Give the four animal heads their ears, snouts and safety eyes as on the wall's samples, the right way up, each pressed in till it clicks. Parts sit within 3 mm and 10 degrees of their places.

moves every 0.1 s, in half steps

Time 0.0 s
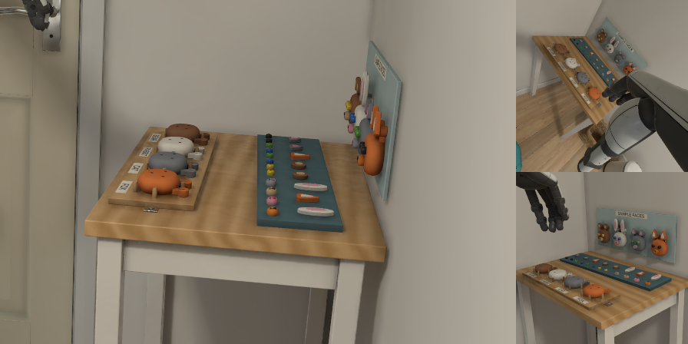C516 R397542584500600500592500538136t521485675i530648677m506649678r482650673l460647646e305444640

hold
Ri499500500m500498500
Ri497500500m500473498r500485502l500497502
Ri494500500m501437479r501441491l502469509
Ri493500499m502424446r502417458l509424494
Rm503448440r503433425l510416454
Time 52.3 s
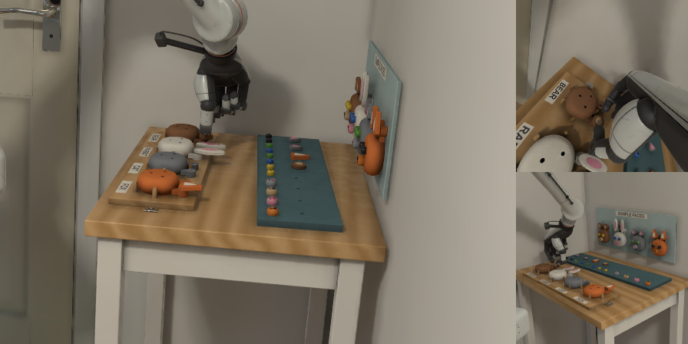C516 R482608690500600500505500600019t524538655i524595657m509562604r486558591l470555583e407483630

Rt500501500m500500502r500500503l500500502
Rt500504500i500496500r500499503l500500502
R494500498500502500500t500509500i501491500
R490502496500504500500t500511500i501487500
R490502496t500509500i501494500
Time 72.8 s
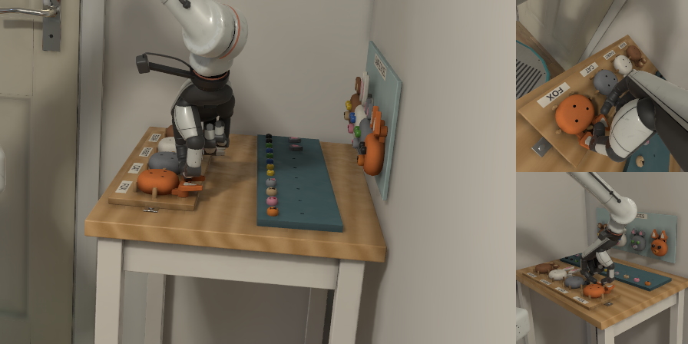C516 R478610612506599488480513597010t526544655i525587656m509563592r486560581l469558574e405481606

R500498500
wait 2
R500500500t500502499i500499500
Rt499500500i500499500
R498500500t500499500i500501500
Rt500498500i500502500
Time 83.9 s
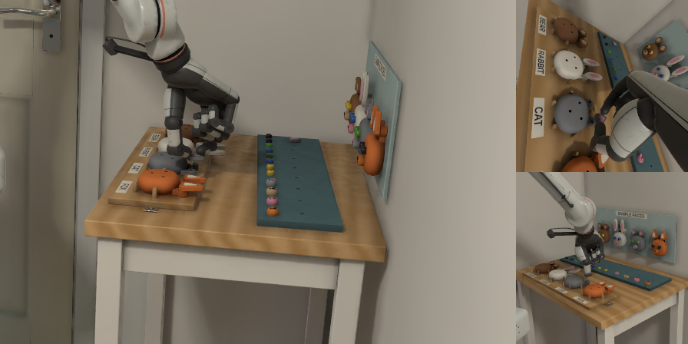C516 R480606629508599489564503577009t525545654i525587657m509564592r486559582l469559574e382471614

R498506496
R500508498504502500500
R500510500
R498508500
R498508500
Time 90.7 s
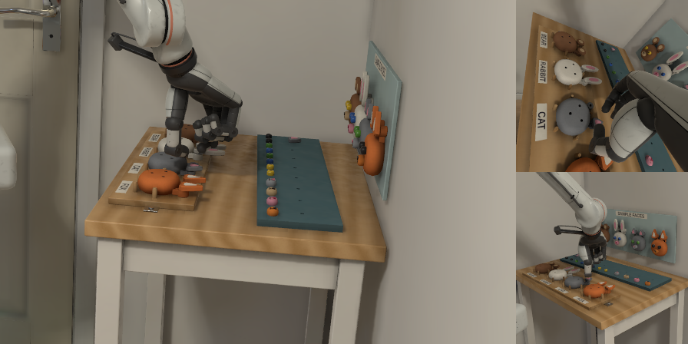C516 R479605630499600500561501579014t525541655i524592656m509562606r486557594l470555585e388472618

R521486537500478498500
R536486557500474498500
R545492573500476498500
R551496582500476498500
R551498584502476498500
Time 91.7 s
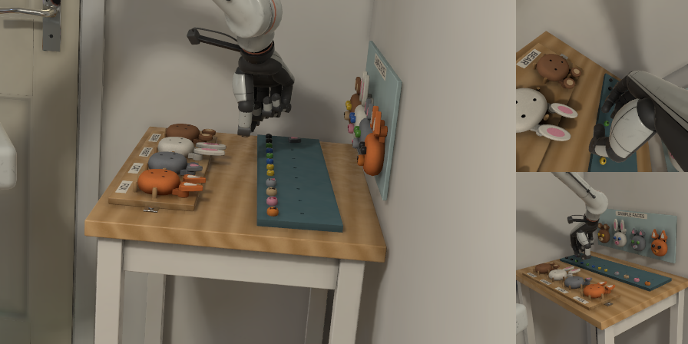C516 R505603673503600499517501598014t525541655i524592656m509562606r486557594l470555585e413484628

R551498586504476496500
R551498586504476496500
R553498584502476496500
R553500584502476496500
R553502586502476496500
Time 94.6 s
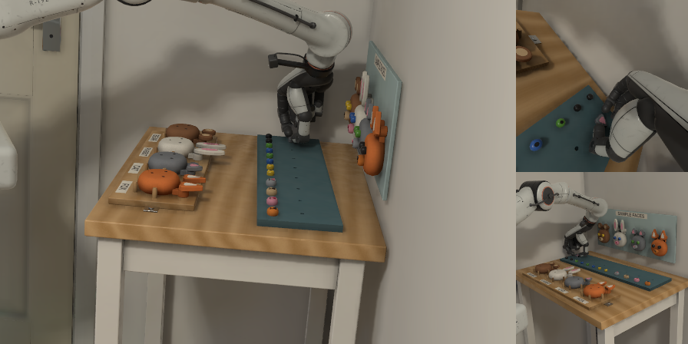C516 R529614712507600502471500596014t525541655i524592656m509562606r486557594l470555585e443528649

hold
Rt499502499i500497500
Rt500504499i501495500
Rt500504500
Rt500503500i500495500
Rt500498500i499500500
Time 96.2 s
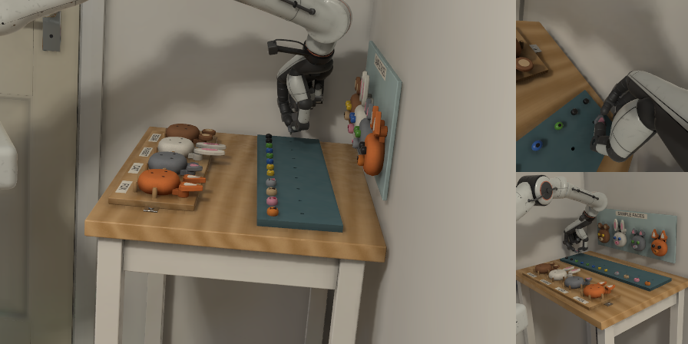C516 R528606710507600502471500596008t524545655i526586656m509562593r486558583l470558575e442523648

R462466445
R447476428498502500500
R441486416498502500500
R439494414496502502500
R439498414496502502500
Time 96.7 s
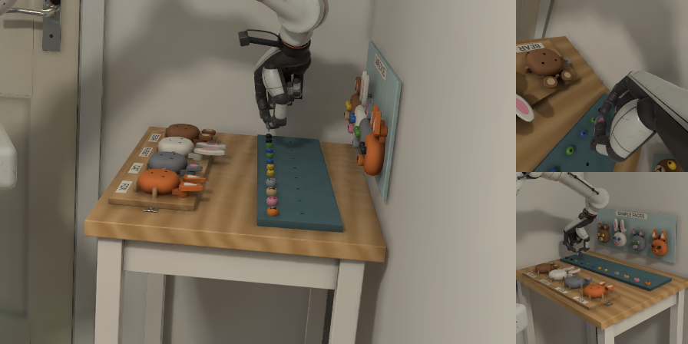C516 R513602690508600500473502596008t524545655i526586656m509563591r486559582l469558574e430500639

R437498412
R437498412496502502500
R437500412
R439500414496502502500
R439500414
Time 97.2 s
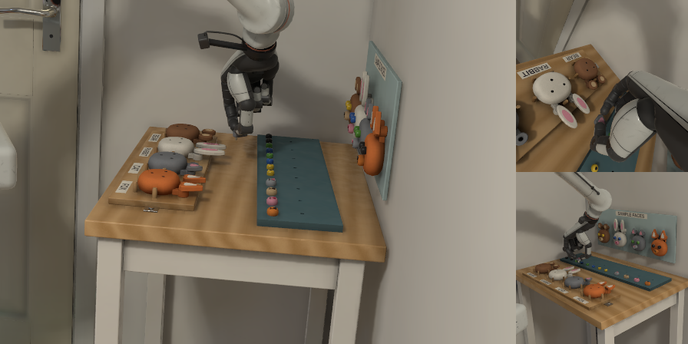C516 R497602666509600498475504597008t524545655i526586656m509563591r486559582l469558574e417486629

R439498414496502502500
R439500414
R443504418496500502500
R449510426496502502500
R460516445496502502500
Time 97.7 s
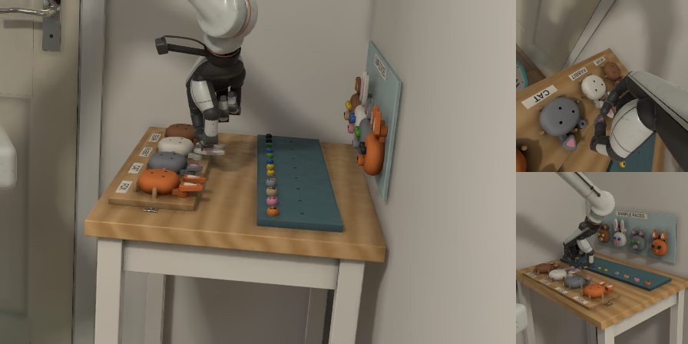C516 R482604645509599497477506597008t524545655i526586656m509563591r486559582l469558574e405479621

R475518467496502502500
R489514484
hold
R498500500
R498498500
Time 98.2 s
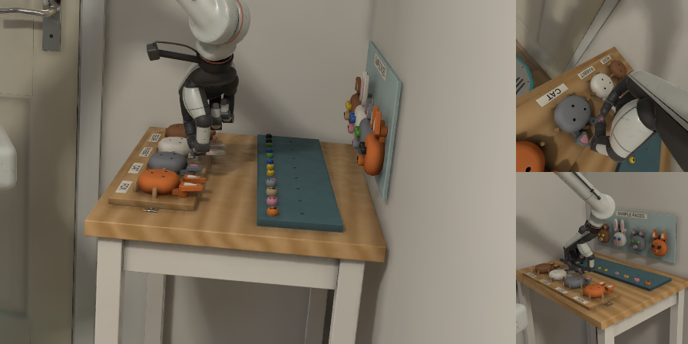C516 R480606642509600495478507597008t524545655i526586656m509563591r486559582l469558574e404478620

R498498500498500500500
R500500502492506500500
R500502504488510500500
R498504504490506500500
R498508500496502500500t502505498i500497500m500501500r500501499
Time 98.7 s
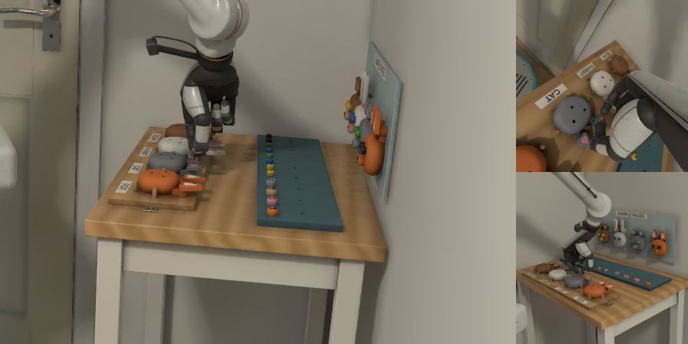C516 R480607642507599488482514597008t524545655i526586656m509563591r486559582l469558574e403478622

R498508500
R498508500
R498508500
R498508500
R498504500
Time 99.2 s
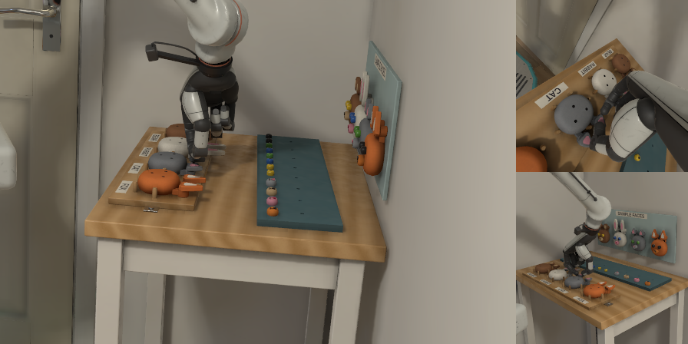C516 R480610642507599488482513598008t525545655i525586657m509563591r486560582l469558574e404478622

R498500502
hold
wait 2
R498500500t500502499i500498499
R498502500t499500500i500499500
Rt500499500i500501500
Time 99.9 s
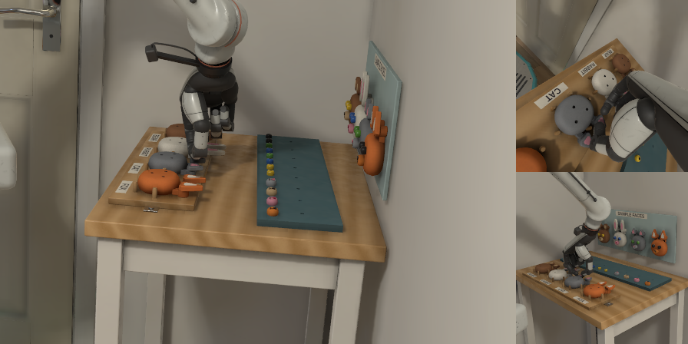C516 R480610643507599488482513598009t525545655i525586657m509563591r486560582l469558574e404479622

Rt500498500i500502500
R500496498t501497500i500503500
R500492498502498502500t500496500i499506500m500499502r500499502l500499502
R500488498510494508500t499498500m500499507r500500505
R502488496518490511500m500499510r500499505l501496505
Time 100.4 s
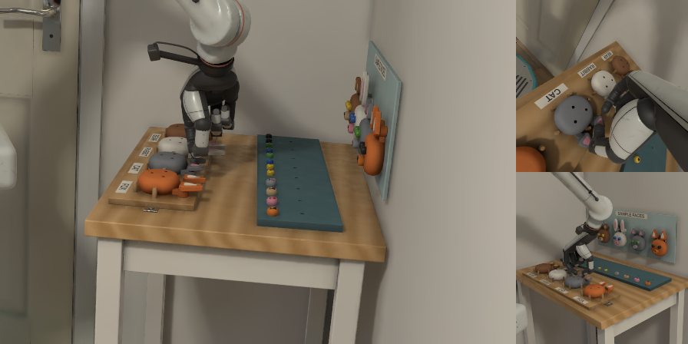C516 R479609643505599491480510597015t525541655i524592657m509562594r486559584l469558575e406479621

R502492496514492508500m500500509r500500505l501498507
R500498498i500500499m500500506r500501504
R498500500500500502500m500500504r500500503l500501504
Rr500500503l501500503
Rr500499502
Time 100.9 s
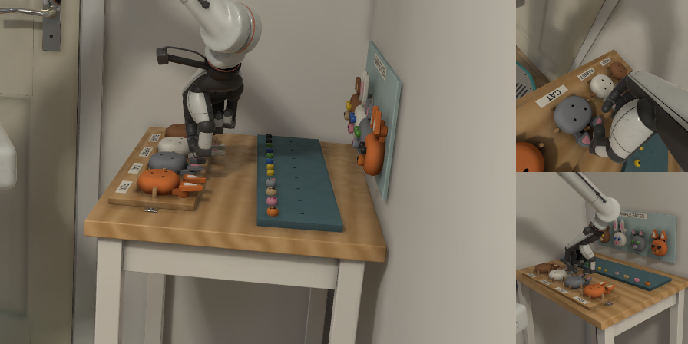C516 R480608643501600498476503597015t524541655i524593656m509562605r486559591l470555583e409481619

Rr500499502
hold
Rr500499501
R498500500r500499501
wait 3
R498500496502498502500t500506500i501495500
R498502494504496504500t500511500i501489500
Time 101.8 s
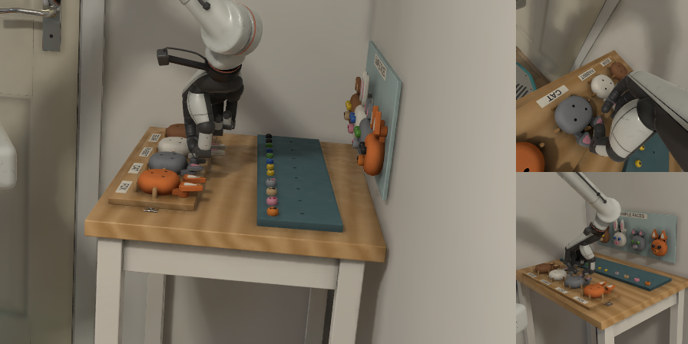C516 R479608642500600499475501597010t524544655i525590656m509562605r486557593l470555585e410482619

Rt500503499i500497499
R498500498t502510495i502490495m500500497r500500497l500501497
R496506500t500499500i500496500m499500500r500500501l500501500
R498516500t500499502i500498502r500500501l500500501
R498522500t499499503i499500503
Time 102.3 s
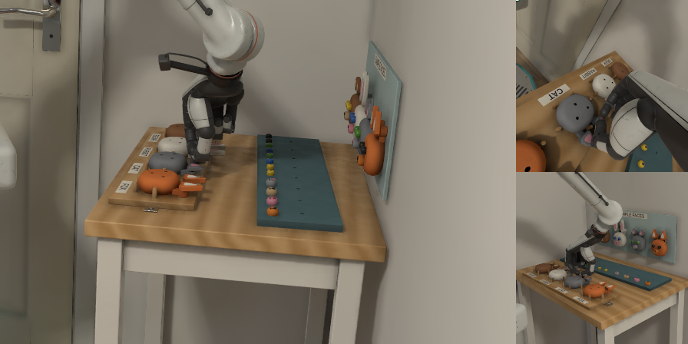C516 R479610642500600500475500597000t525550653i526581654m509562604r486557594l470556584e412483619

R498528498t500502499i500499500
R498534498t501513495i502488495m500500497r500500497l500500497
R498538498500498500500t503523489i504479489m500500495r500500496l501500496
R498536498t503524489i504479489r500500496l501501496
Rt503518493i503484494m500500495r500500496l501501496
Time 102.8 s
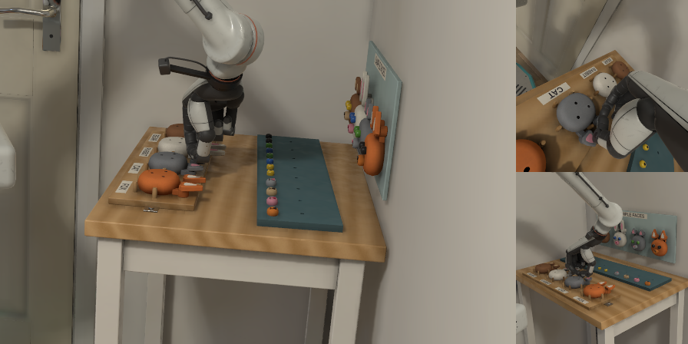C516 R480611642500600500475500597000t525558648i528574649m509562600r486557589l470556580e413484619

Rt502517494i502486495r499500496
Rt502515495i502487496m500500496r499501496l501501497
R498530498t502514495i502488496m500500497r500500497l500500498
R498510498t501508499i500494500m501500500r500500501l501500500
R498488498t500496503i499505504m500501505r500501504l500499502
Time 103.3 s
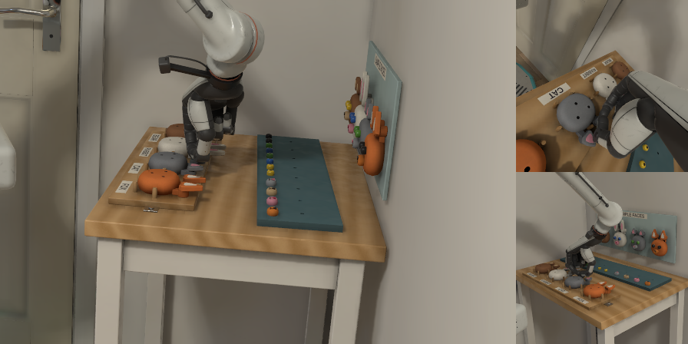C516 R479611642500600500474500597000t525558650i527574651m509561595r486557586l470557577e412483619

R498478498t499488505i497514506m500501507r500500506
R498474498t500487504i498514504m499500504r500501505l501498504
R498476498m500500503r500500503l501498504
R500480500t500497501m500500503r500500503
Rm500500503l500500502
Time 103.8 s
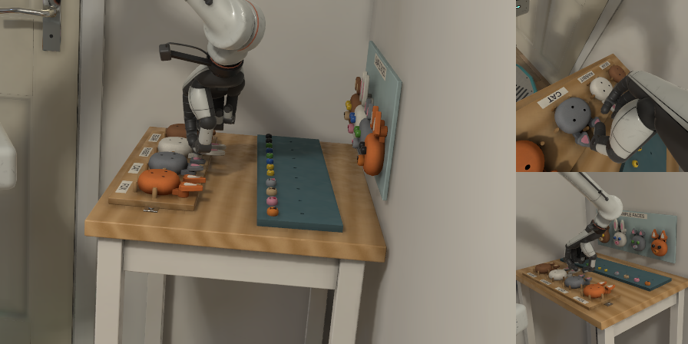C516 R480605642500600500474500597009t525545655i525589656m509562603r486558593l470554583e409482619

R498496500m500500503
Rl500501501
Rl500501501
hold
R504500502 B498501500
R512498502 B494501500
R516498501 B491502500
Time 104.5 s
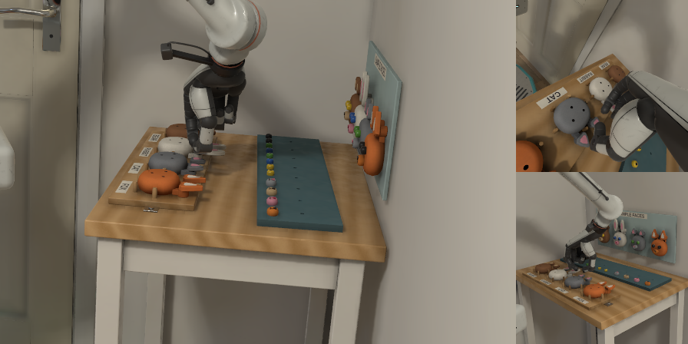C516 R480605642499600500474500597009t524545655i525589656m509562605r486558594l470555584e409482619

R518498501 B490503500
R518500503 B490503500
R516500503 B491502500
R508498502 B494502500
hold
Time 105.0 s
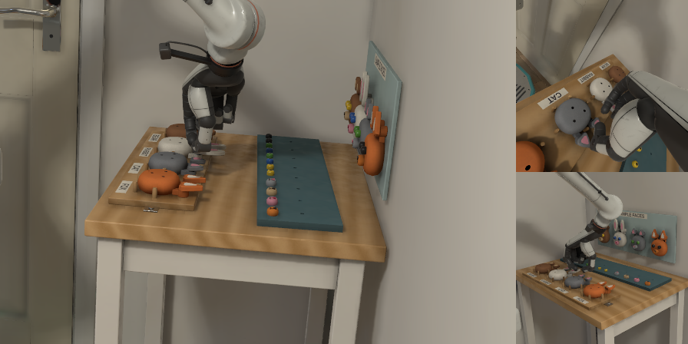C516 R479605642500600500474500597009t524545655i525589656m509562605r486558594l470555584e407484618

hold
R500500500
hold
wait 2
R498498500
Re496504500
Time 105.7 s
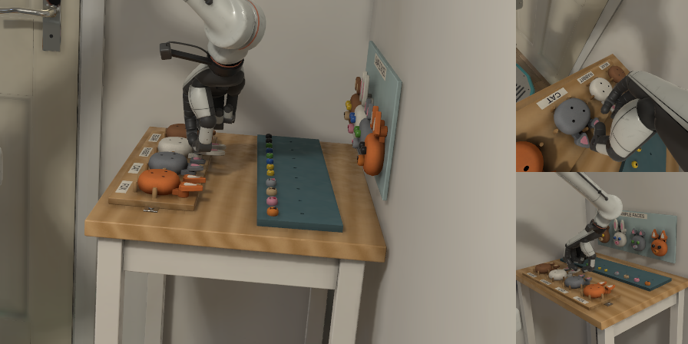C516 R479605642500600500474500597009t524545655i525589656m509562605r486558594l470555584e407484618

R498496500e492510500
Re490514500
Re488518500
Re486522500
Re486526500
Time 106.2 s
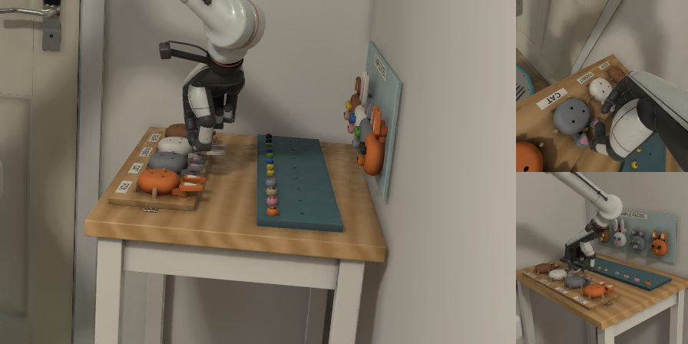C516 R479605642500600500474500597009t524545655i525589656m509562605r486558594l470555584e405488619

Re486530500
Re484532501
Re484534501
Re486534500
Re486534500
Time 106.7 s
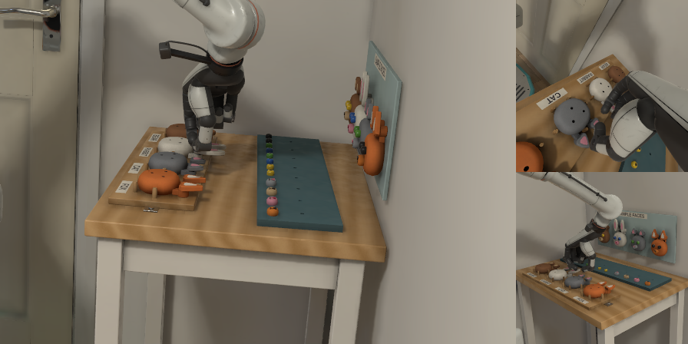C516 R479605642500600500474500597009t524545655i525589656m509562605r486558594l470555584e400497619

Re488534500
Re490532500
R500500500e492528500
Re494524500
Re494520500
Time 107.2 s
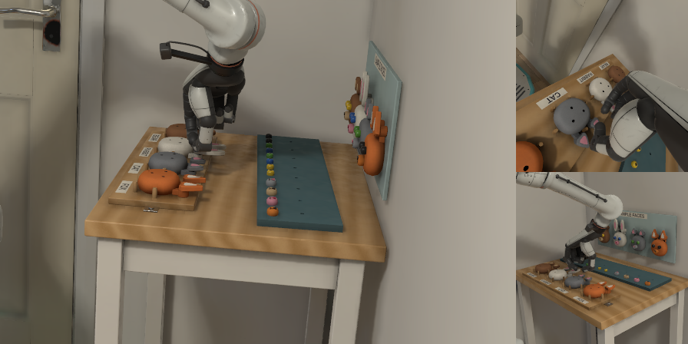C516 R479605642500600500474500597009t524545655i525589656m509562605r486558594l470555584e397505619

hold
R498500500e498510500
hold
hold
hold
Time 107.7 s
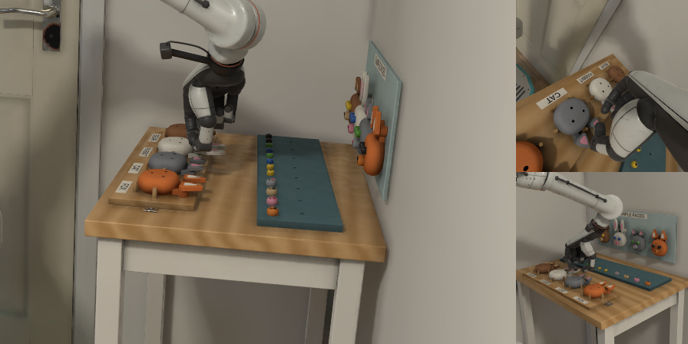C516 R479605642500600500474500597009t524545655i525589656m509562605r486558594l470555584e396507619

hold
R502496498500516500500
R506492496500532500500
R510490492500538500500
R516492489500536498500
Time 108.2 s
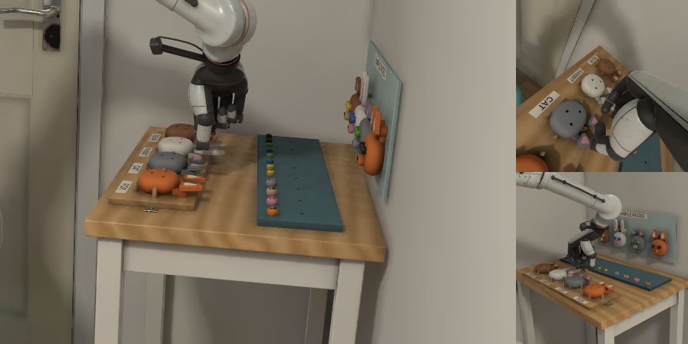C516 R481604641499600500496500600009t524545655i525589656m509562605r486558594l470555584e393505619

R520494489500536498500
R522496489500538498500
R524496487500538498500
R528496485500536498500
R530496485500536498500
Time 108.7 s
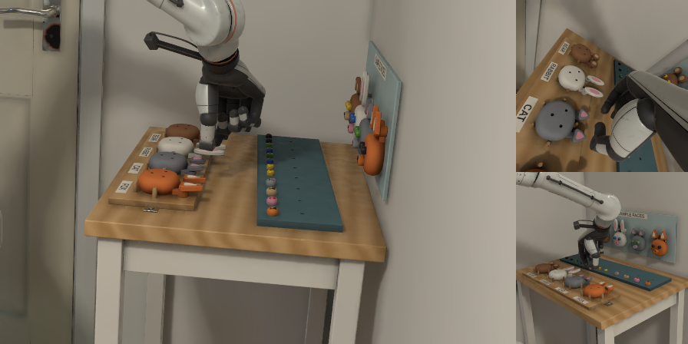C516 R489603638498600500531500595009t524545655i525589656m509562605r486558594l470555584e389504618

R532498485500536496500
R533498483500538496500
R533498483500538498500
R533498483498538498500
R533498483498536496500
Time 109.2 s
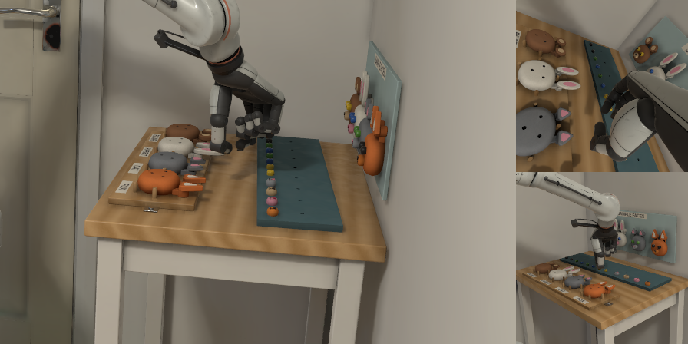C516 R498603634498600500562501578009t524545655i525589656m509562605r486558594l470555584e387503618

R533500483500536496500
R533502483500538498500
R533502485498538498500
R533504485498538496500
R530506487498536496500
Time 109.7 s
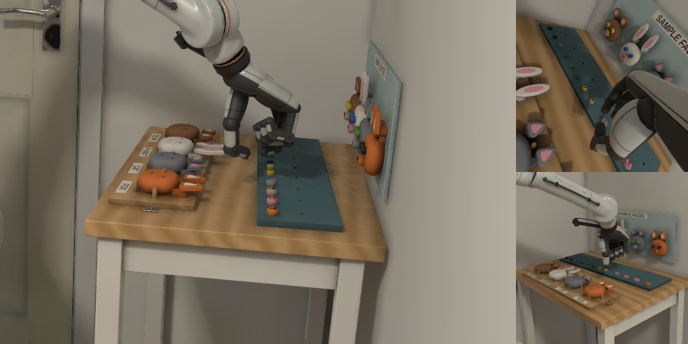C516 R508604629499600501586500552009t524545655i525589656m509562605r486558594l470555584e387503619

R526508489498536498500
R522510489498536498500
R516512491498536498500
R510514496498536498500
R508514498498538498500
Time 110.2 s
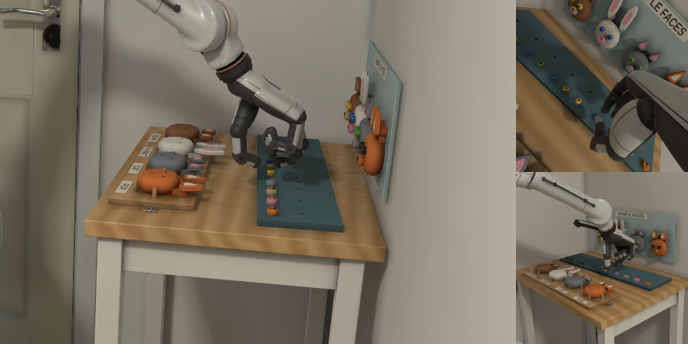C516 R512608627499600501598501520009t524545655i525589656m509562605r486558594l470555584e387503620

R504512498498536498500
R500508500498534498500
R498504500498522498500
R500500500
hold
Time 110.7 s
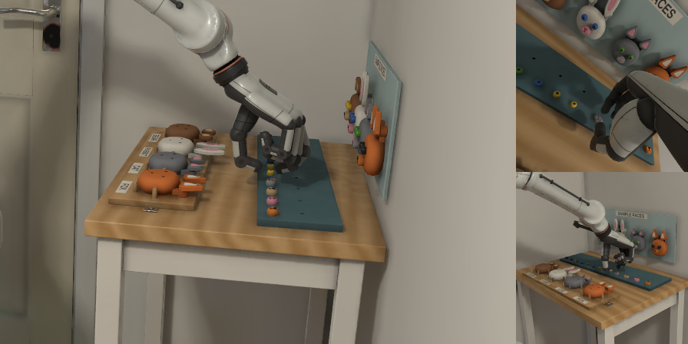C516 R513610626500600500600500499009t524545655i525589656m509562605r486558594l470555584e386503622

hold
R504504500
R508508498500502500500
R508512498
R504514498500502498500
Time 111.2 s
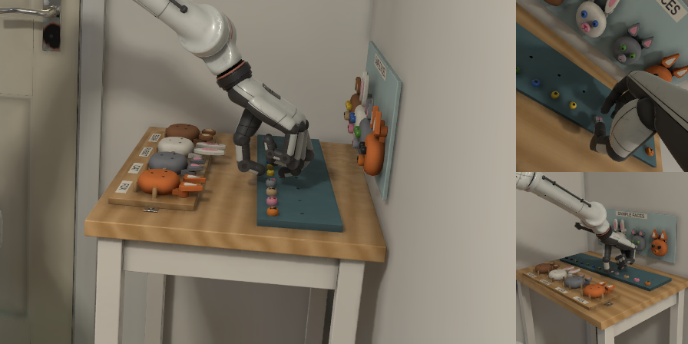C516 R515612626500600500600500498009t524545655i525589656m509562605r486558594l470555584e388503622

R500516498
R498514500
R498508500
hold
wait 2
Rt500505500i500495500
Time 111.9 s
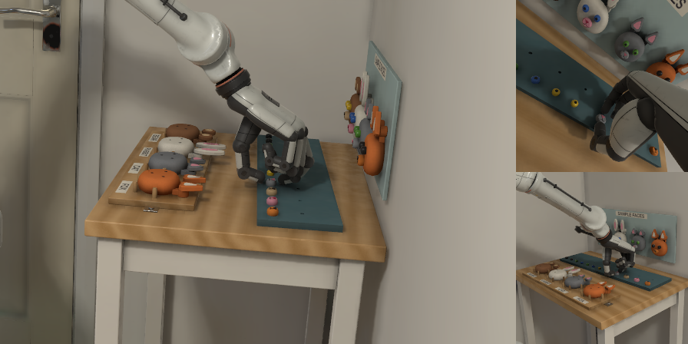C516 R515615626500600500600500498009t524545655i525589656m509562605r486558594l470555584e389504622

R500496500
Ri500495500
Rt500503500i501495500
Ri501495500
Rt500499499i500499499
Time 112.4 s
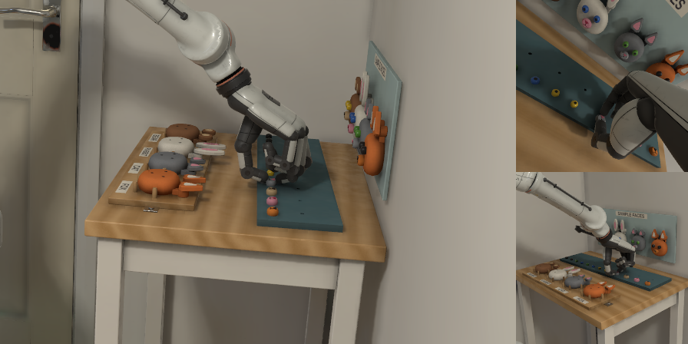C516 R515614626500600500600500498001t524550656i526583657m509562605r486558594l470555584e389504622

Rt500501498i500498498m500500497r500500497l501500498
Rt500503498i500498498m500499495r500500496l501501496
Rt501504498i501497499r500500496
R498496500m500500495r499500496l501501496
R498492500i500497499m500500495r499500496l500501497
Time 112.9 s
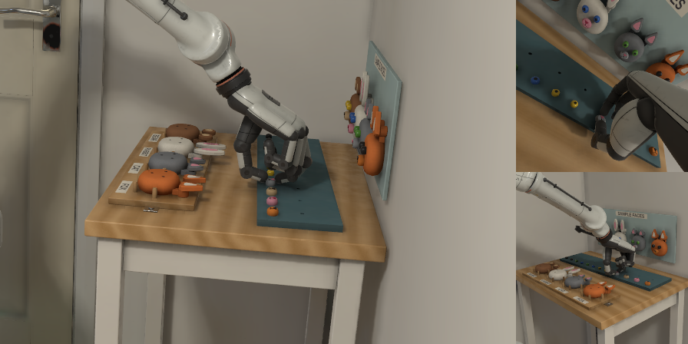C516 R515614626500600500600500498001t524549654i526583656m509561600r486558589l470556580e389504622

R498486500m500500496r500501496l500501497
R500478500m500500496r500501496l500501497
R500472498t500503499m500501497l500501497
R494462500500500502500t500502499i500498499m500501499r500501499l500500499
R484452503m500501501l501499501
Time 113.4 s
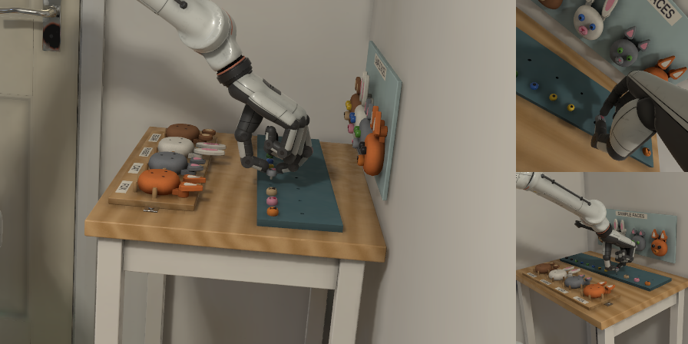C516 R515608626500600500600500498002t524549654i525583657m509562594r486558584l469558575e387503622

R460448507m500500502r500500501l501499502
R428454512500500502500r500500501
R407468517
R397482518500500504500
R393494520m500500501
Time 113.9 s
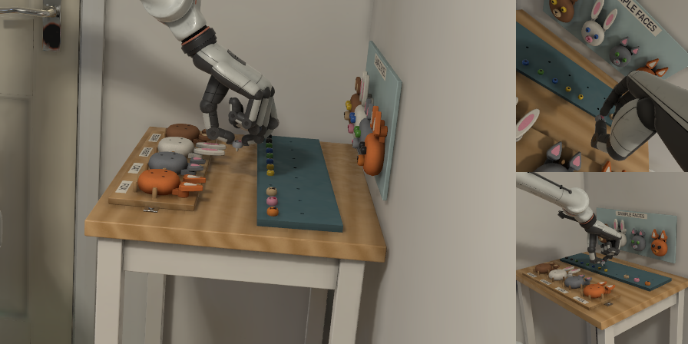C516 R496598630500600500600500497002t524549654i525583657m509562595r486559585l470557577e366498623

R389500520t501503499i501497499m500501500
R391502520500502504500m500501499r499500499l500501499
R399504517500502506500t501504499i501496499m500501498r499501498l500501498
R414508515t500504499i500496498m500500497r500501497
R438514512500500506500
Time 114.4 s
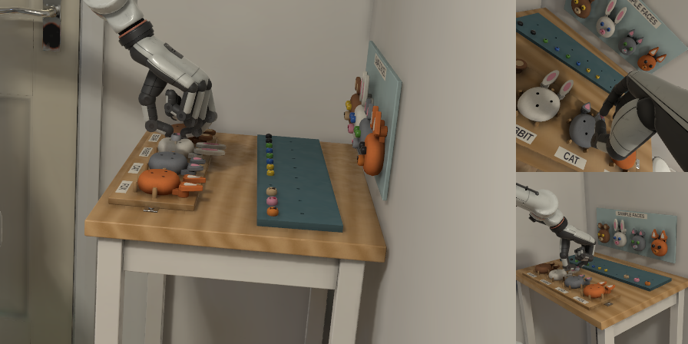C516 R468599635499600500600501496002t525549655i526582657m509563594r486560583l469558575e339500621

R464514507l501500499
R486508502
hold
Rt500503499i500498499m500500501r499500501l500500501
Rm500500502r499500502l500500502
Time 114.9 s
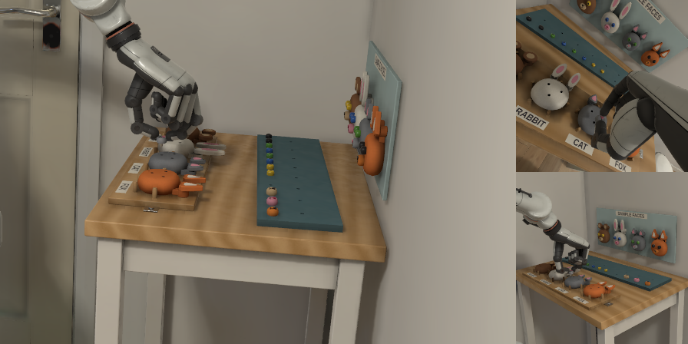C516 R463601636497600500600503496002t524549655i526582657m509563592r486560582l469558575e336501620

Rt501503499m500500503
R500502500r500499502l501499502
R500512500496504500500
R500520500494506498500
R500518500
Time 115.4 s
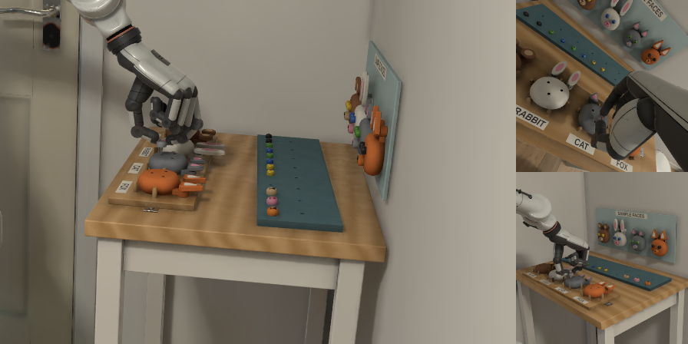C516 R463603636497600498600503494002t525549655i525583657m509563595r486559585l469557577e337500620

R500512500
R500510500m500500501
R500510500
R500506500
hold
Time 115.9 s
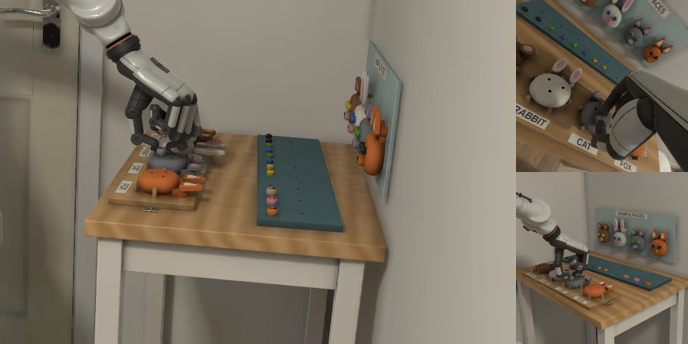C516 R463606636497600498600503494002t525549655i525583657m509563596r486559585l469557577e338500620

hold
hold
hold
R502500498
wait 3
R500502500500498500500t500506497i501494497m500500501r500500501l501500501
R500506500500496500500t501510495i502490495m499500500r500501500l501500500
